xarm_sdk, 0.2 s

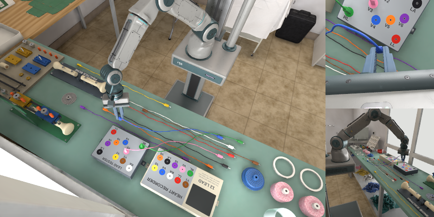R 670 -143 173, 26 20 -94, 59 -81 -1, 12. Base. Camera 951 207 958, -46 -21 -86, -49 87 5
arm.set_servo_cartesian([669.6, -143.3, 173.5, -179.7, -19.4, 36.2])
arm.set_gripper_position(92)
base.move(0.0, 0.0, 0.0)

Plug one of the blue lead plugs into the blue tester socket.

arm.set_servo_cartesian([703.1, -111.7, 160.5, -179.5, -29.8, 28.6])
arm.set_gripper_position(0)
